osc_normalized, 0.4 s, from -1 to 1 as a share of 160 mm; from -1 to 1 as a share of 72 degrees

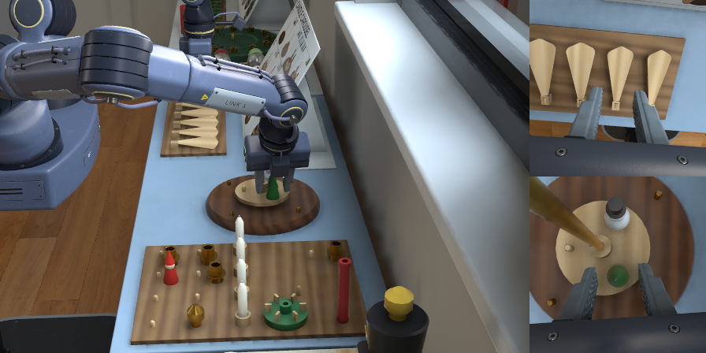R 527 -184 63, -4 42 -91, 99 10 0, 40. L 393 185 124, 0 0 -100, 0 -100 0, 30. Base. Camera 442 -1519 743, 5 90 -44, 100 -6 -1

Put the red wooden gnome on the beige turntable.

[-0.073, -0.328, 0.234, 0.000, 0.001, -0.049, 0.34, 0.000, 0.000, 0.000, 0.000, 0.000, 0.000, 0.45, 0.000, 0.000, 0.000]
